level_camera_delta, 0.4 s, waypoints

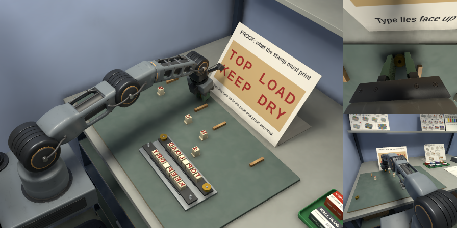R 123 1038 1214, 19 97 18, 67 1 -74, 25. Base. Camera 1070, 0 69 73, 100 0 0

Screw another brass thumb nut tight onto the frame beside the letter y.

R475456465492466500475 B500500500
